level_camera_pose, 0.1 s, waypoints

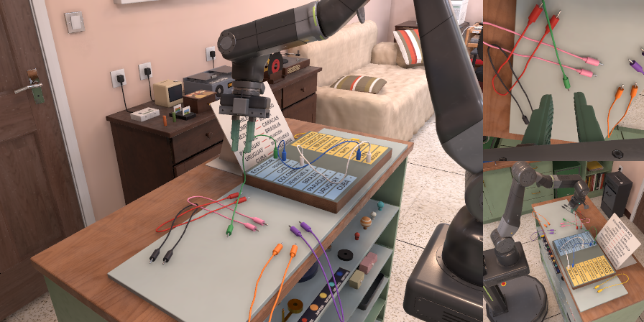R -15 378 883, -12 95 -29, 95 3 -30, 22. Base. Camera 562, -2 43 90, 100 4 0
R496594471488595471595503470022 B500500500

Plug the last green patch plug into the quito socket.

R491601457483583447597506478022
